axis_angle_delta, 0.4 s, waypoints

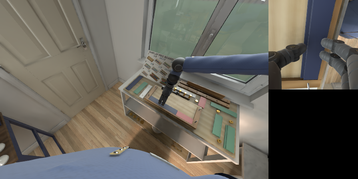R 622 -134 814, -15 6 -99, -93 33 16, 30, tips 0 -26 175, 15 26 177, -15 26 178. Base. Camera 131 11 1502, 63 15 -76, 23 -97 -1

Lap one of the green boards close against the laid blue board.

position: 7.3 5.3 0.0; rotation: -0.01 -0.12 0.99 25.9; gripper: 3.0; thumb: 0.0 -0.1 0.0; index: 0.0 0.0 0.1; middle: 0.0 0.0 0.1
base: 0.0 0.0 0.0
